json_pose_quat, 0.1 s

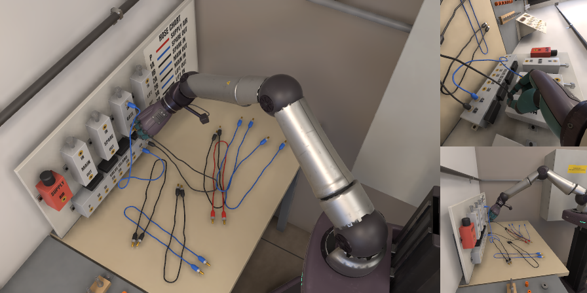R 709 -258 193, 64 -15 -75, 22 97 -1, 2, tips 15 35 124, 16 59 126, 7 45 63, -10 43 57, -22 42 52. Base. Camera 245 507 1280, 16 -57 -80, -96 -27 0
{"arm": {"position": [0.709, -0.258, 0.193], "rotation": [0.348, 0.104, 0.931, -0.044], "gripper": 0.002, "thumb": [0.015, 0.035, 0.124], "index": [0.016, 0.059, 0.126], "middle": [0.007, 0.045, 0.063], "ring": [-0.010, 0.043, 0.057], "little": [-0.022, 0.042, 0.052]}, "base": [0.000, 0.000, 0.000]}

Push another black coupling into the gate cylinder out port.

{"arm": {"rotation": [0.347, 0.104, 0.931, -0.043], "gripper": 0.000, "thumb": [0.016, 0.043, 0.122], "index": [0.017, 0.051, 0.123], "ring": [-0.010, 0.043, 0.056]}}
